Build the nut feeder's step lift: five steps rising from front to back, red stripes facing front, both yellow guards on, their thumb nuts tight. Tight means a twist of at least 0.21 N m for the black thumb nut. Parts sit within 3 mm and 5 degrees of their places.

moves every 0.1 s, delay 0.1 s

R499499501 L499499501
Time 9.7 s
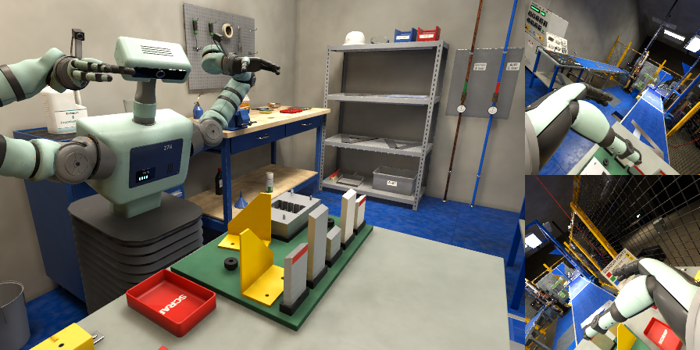C518 R436501406600507496496501400081t513490603i518589604m503590605e343527388 L502500489531525408405501468080t513510603i518411604m503411605e484507590

R498496502 L498496502e497496501
R497489502e497490503 L497489503e490488504
R496481503499500499500e493481505 L496481503499500499500e484477506
R496476503e491474507 L496476503e481470506
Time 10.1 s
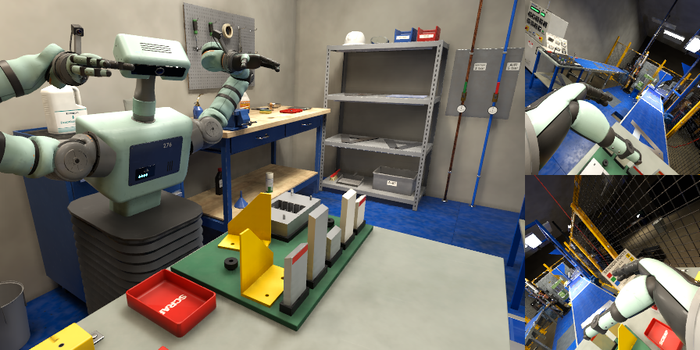C518 R436499406600508496496502400081t513490603i518589604m503590605e342525388 L501498490531525408405502468080t513510603i518411604m503411605e482505591

R497472502e491471508 L497472503e480467505
R499474501e492472508 L499474502e482469504
R500479500e493474507 L501479500e485471503
R501481500e493476506 L501481500e487472502
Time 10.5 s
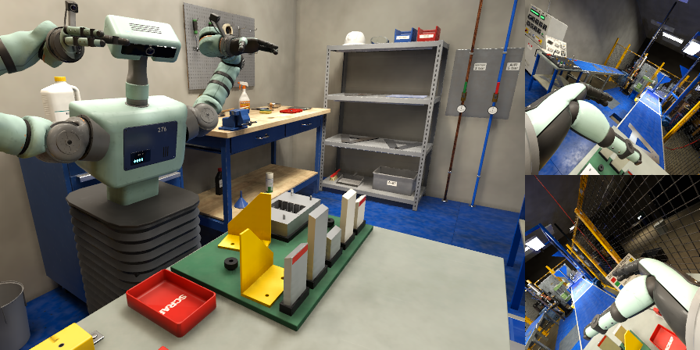C518 R435487407600507496496501400081t513490603i518589604m503590605e338512392 L500485490531524408405502468080t513510603i518411604m503411605e474491594

R500481500e493475506 L500481501e488473502
R499480501e492474507 L500480501e488472502
R499479501e492473508 L500480501e487471501
R500479500e493472508 L500479501e487471500
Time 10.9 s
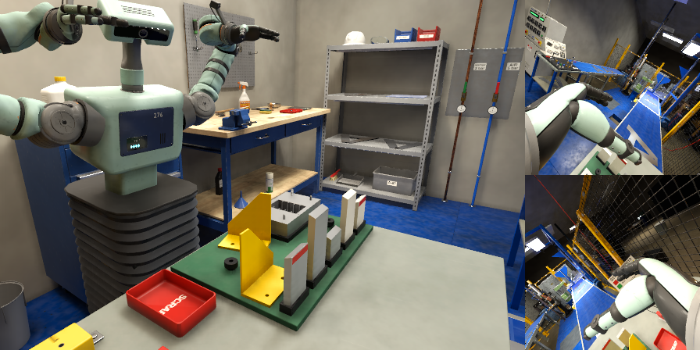C518 R435478407600507496496501400081t513490603i518589604m503590605e335501395 L501477490531524408405502468080t513510603i518411604m503411605e468478595

R501480500e493472509 L501480500e488471499
R501485500501500501500e493473508 L501484499e489472499
R501491499e494479506 L501491499501500501500e491477499
R501497499 L501497500e495489499
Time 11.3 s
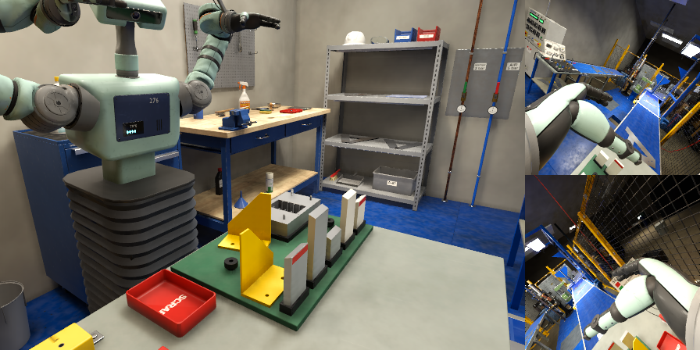C518 R436471407600507496496501400081t513490603i518589604m503590605e332489399 L501469489531524408405502468080t513510603i518411604m503411605e462465595

hold
hold
hold
R499497502
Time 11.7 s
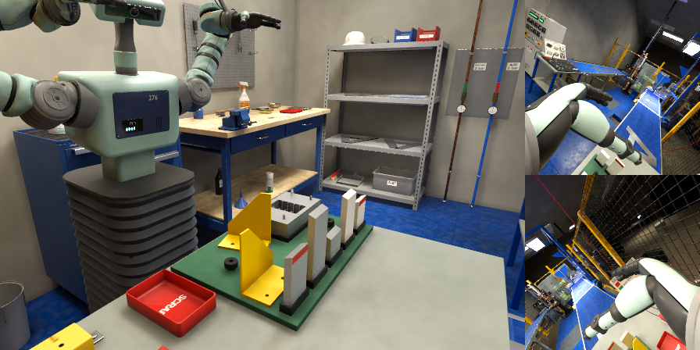C518 R436471406600507496496502400081t513490603i518589604m503590605e331486399 L502470489531525408405501468080t513510603i518411604m503411605e461463595

B501498500
B504489502
B509476505
B513464507
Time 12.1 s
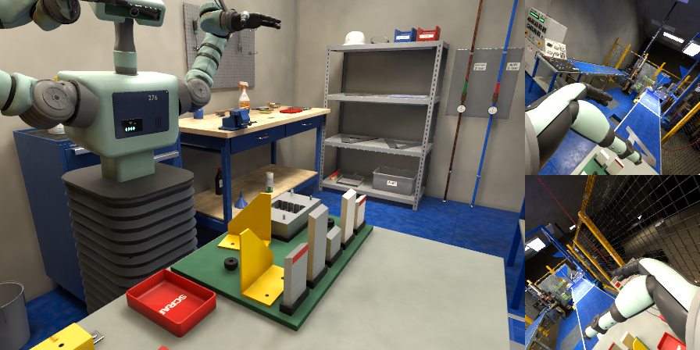C518 R436470406600508497496501400081t513490603i518589604m503590605e331486397 L501470489532524408405501468080t513510603i518411604m503411605e460463593

B517454508
B519448509
B520447510
B518451510
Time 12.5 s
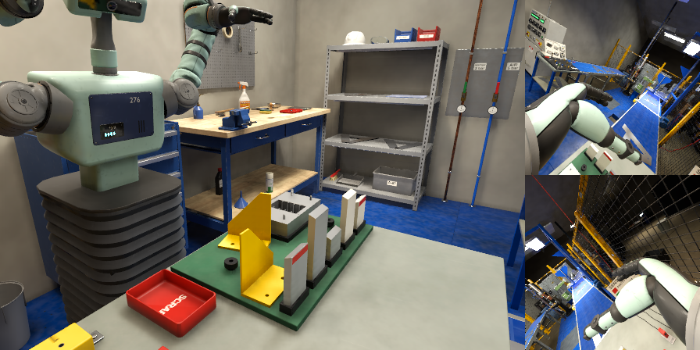C518 R432471382600507499499502400081t513490603i518589604m503590605e328487375 L494469467534525409406502465080t513510603i518411604m503411605e452462574

B515459508
B512469506
B507482503
hold
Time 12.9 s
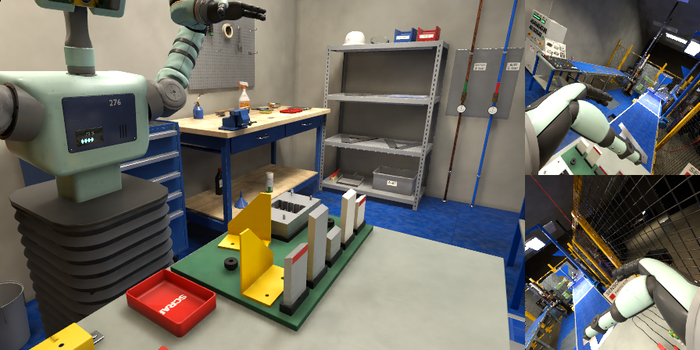C518 R430471366600507502501502400081t513490603i518589604m503590605e326485356 L491469452536525410407502463080t513510603i518411604m503411605e446463558

hold
hold
hold
hold
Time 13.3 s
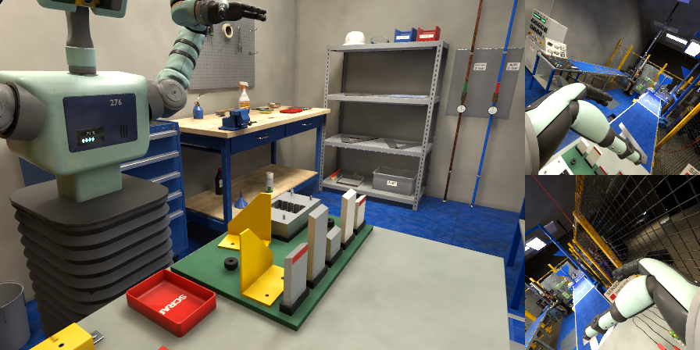C518 R430470368600507501501501400081t513490603i518589604m503590605e326485354 L491469454536525410407501463080t513510603i518411604m503411605e445463556

hold
hold
hold
hold
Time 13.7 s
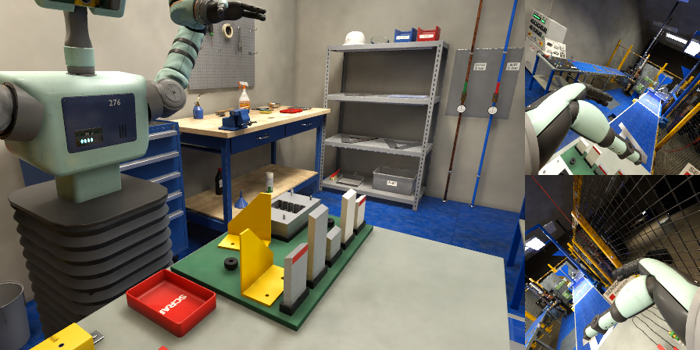C518 R430471366600507501501502400081t513490603i518589604m503590605e326486354 L491469452536525410407501463080t513510603i518411604m503411605e445463556

L500498503
L503496504498499501500
L509492509495498503500
L517487516492497506500
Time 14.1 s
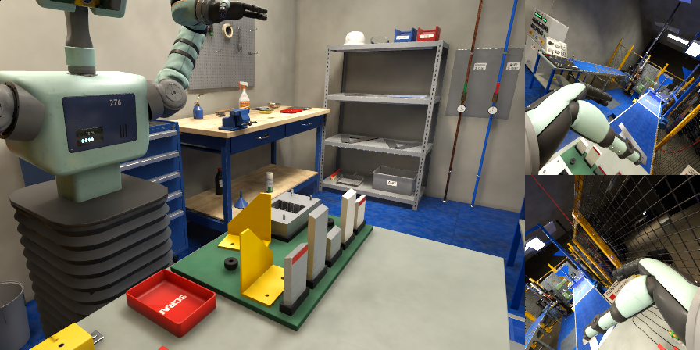C518 R430471366600507501501502400081t513490603i518589604m503590605e326486354 L492468454537524410407499462080t513510603i518411604m503411605e445463556

L526485523488496508500
L535486529485494511500
L542490533483494515500
L548498534482495518500
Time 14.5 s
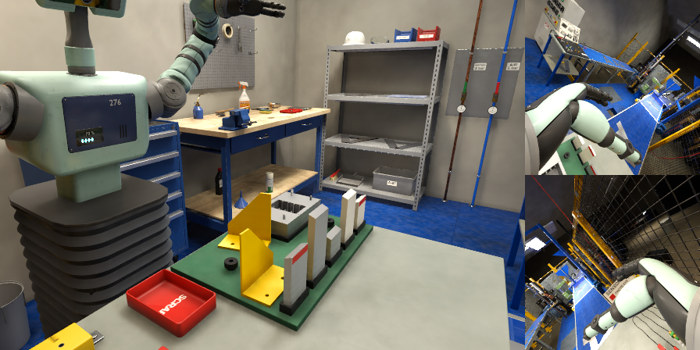C518 R430471366600507502501502400081t513490603i518589604m503590605e326486354 L506463464540512409412477458080t513510603i518411604m503411605e453471562

L554510530482496521500
L559525522483497525500
L559540508485500528500e543543491
L555554490488503530500
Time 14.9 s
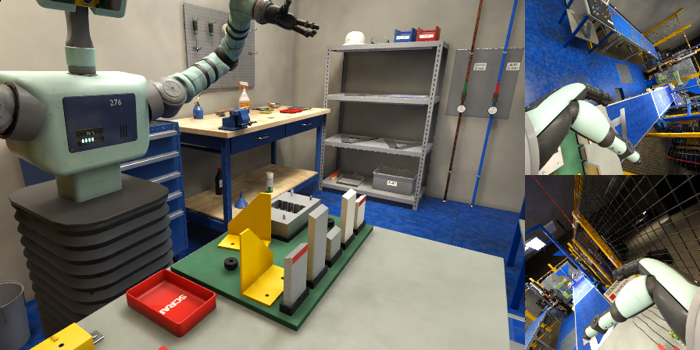C518 R430471367600507502501502400081t513490603i518589604m503590605e326486354 L531470475541503409429438466080t513510603i518411604m503411605e469489565

L548567468493506531500
L537580446500509531500
L522588427509512528500e545531438
L504587419517513522500e536517431
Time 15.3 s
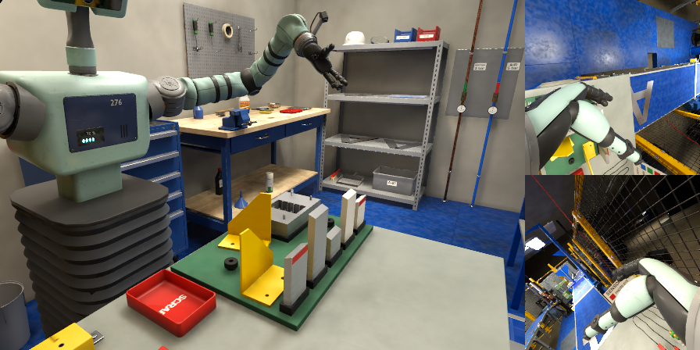C518 R431471367600508501501502400081t513490603i518589604m503590605e326486354 L549498461528511405459412477080t513510603i518411604m503411605e492509550

L489581422523513516500e527506427
L478571431527513509500e518497426
L473560442530513503500e509491425
L474548453531512498500e500484427
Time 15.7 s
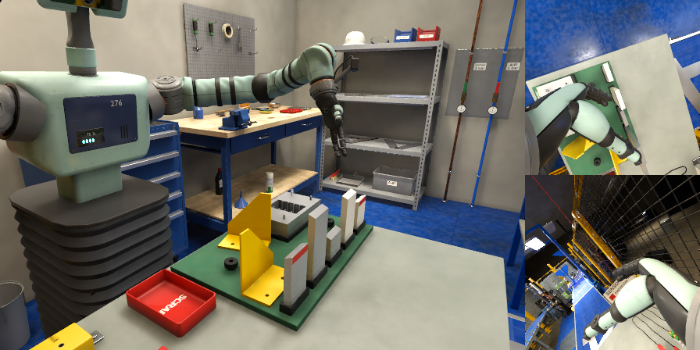C518 R430471366600508501501502400081t513490603i518589604m503590605e326486354 L544539424499552414474417450080t513510603i518411604m503410605e504513518

L478536463531510493500e492480430
L485522474530508489500e486479434
L491508482527507485500e482479442
L496495487524505483500e478479450
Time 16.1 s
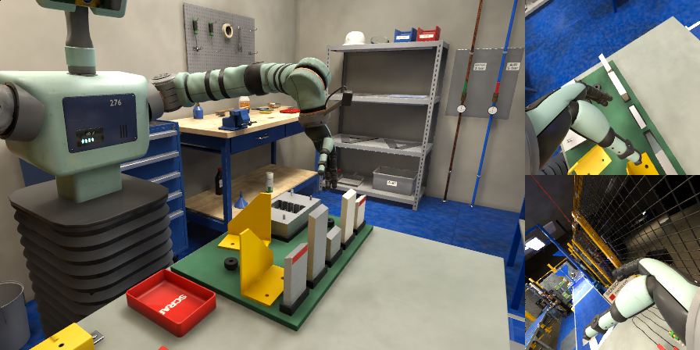C518 R430471366600507501501502400081t513490603i518589604m503590605e326486354 L536555410497585447457451425080t513510603i518411604m503410605e501505488

L500486491521503483500e476481455
L502481494517502484500e477484464
L502478496513501485500e480487472
L502479497510500487500e482490478
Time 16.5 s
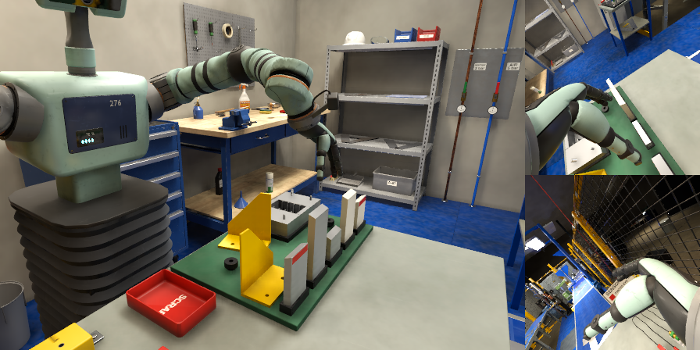C518 R430471366600507501501502400081t513490603i518589604m503590605e326486354 L536551407514594471445483418080t513510603i518411604m503410605e491497470

L502483498507500491500
L501489499504500495500
L500494501501500497500
hold
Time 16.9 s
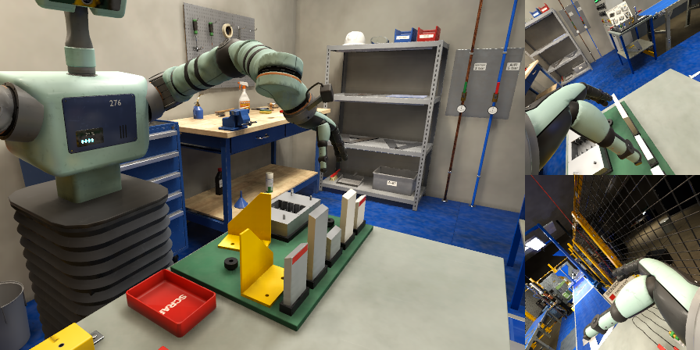C518 R430471366600507501501502400081t513490603i518589604m503590605e326486354 L537544405528594481444500417080t513510603i518411604m503410605e485493463

hold
hold
hold
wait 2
L499498503
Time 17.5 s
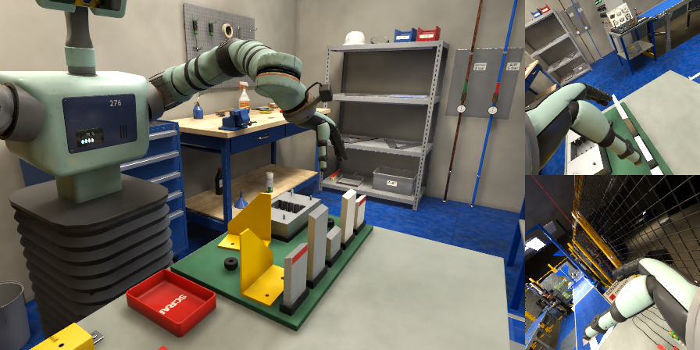C518 R430471366600507501501502400081t513490603i518589604m503590605e326486354 L538544405529594481444500417080t513510603i518411604m503410605e485493463

hold
hold
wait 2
Li499500500m500510501
Li497500500m500537490
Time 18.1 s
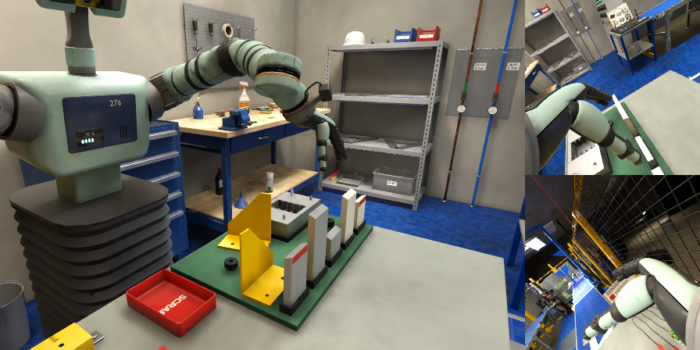C518 R430471366600507501501502400081t513490603i518589604m503590605e326486354 L537544406529594481444500417080t513510603i518411604m503411605e485492464

Li496500500m501550470
Li496500500m502538462
Lm502518469
hold
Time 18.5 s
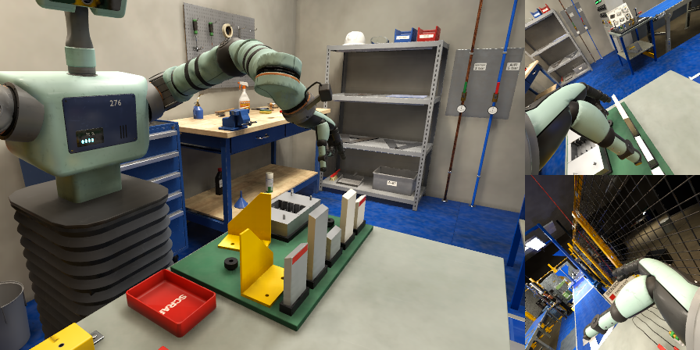C518 R430471366600507501501502400081t513490603i518589604m503590605e326486354 L537544406529594481444500417063t513510603i514411604m504459580e485492464

Lm500502494
Lm500501496
L499503502t500496501i500505501
L498514502
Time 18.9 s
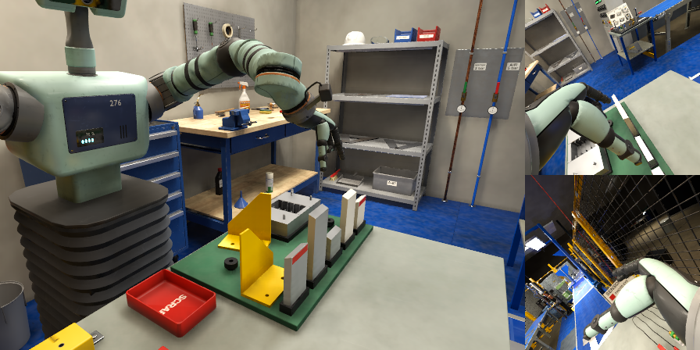C518 R430471366600507501501502400081t513490603i518589604m503590605e326486354 L537544406529594481444500417060t513510603i513412604m505464564e485492464

L497527503t500496501i500505501
L496539503500500501500t500494500i500501499
L497546502t500495500i500499499
L500546501i500498498
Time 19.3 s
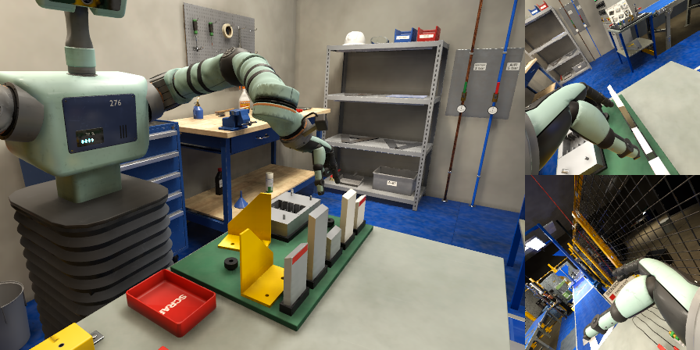C518 R430471366600507501501502400081t513490603i518589604m503590605e326486354 L536558406528594481444500417048t513504604i513422607m505464563e487498464

L501540501
L501531501
L501519501
L499508501
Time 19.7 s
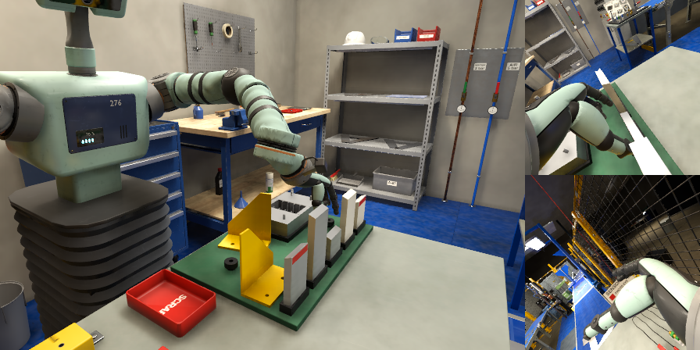C518 R430471366600507501501502400081t513490603i518589604m503590605e326486354 L537575406528594481444500417047t513502604i513420605m505464563e488510461

hold
hold
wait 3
L500498502
hold
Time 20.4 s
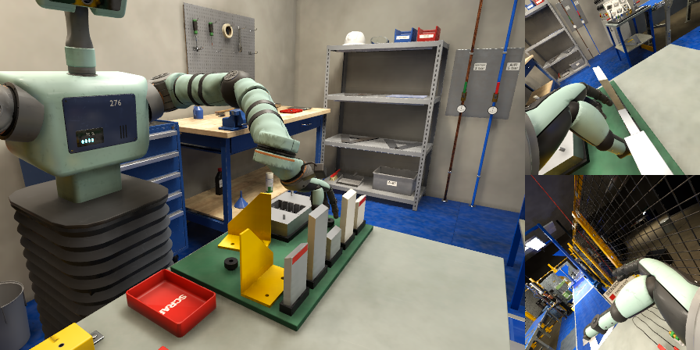C518 R430471366600507501501502400081t513490603i518589604m503590605e326486354 L537577406528594481444500417047t513502604i513420605m505464563e487512461

L500498501
L500498501
hold
L500499502
L501505500
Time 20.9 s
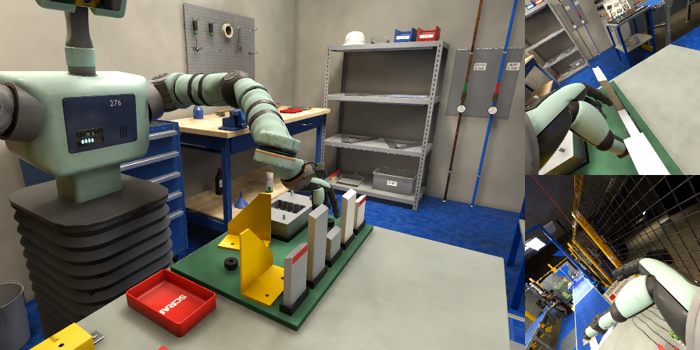C518 R430471366600507501501502400081t513490603i518589604m503590605e326486354 L537576405528594481444500417047t513502604i513420605m505464563e487512461

L503512498500500499500
L505515497
L504515498501500499500
L502509499
